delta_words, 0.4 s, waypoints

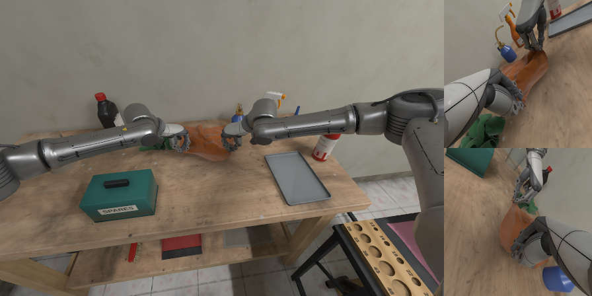R 43 508 556, 7 98 16, -93 0 37, 0, tips 18 45 133, 25 58 135, 7 58 134, -11 47 60. L -169 510 548, 2 100 2, -69 3 -72, 0, tips 18 -49 132, 26 -61 135, 7 -57 132, -11 -47 60. Base. Head -8 42. Camera 734, 0 67 74, 100 0 0

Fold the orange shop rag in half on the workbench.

R right 1 up 1 near 1 tipaway 1t500511496i498493497m499495497r500500500 L up 4 near 1 tipaway 0 open 1t500491497i498509497m500502499r500500500 B499500500
